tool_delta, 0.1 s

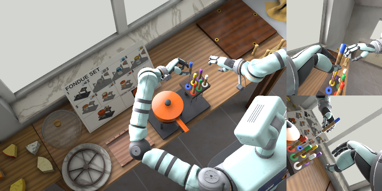R 260 1238 741, -27 89 36, -79 -42 44, 38, tips 12 14 104, 18 64 105, 3 65 106. L 142 1215 712, 87 49 -10, -18 11 -98, 3, tips 13 -27 105, 13 -49 106, 5 -37 55. Base. Camera 1558, -4 90 44, 100 5 0

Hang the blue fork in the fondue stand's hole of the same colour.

R500500500500500500501t500500500i500501500m500500500 L478501514499499498497t501493498i501507498m500500500 B500500500
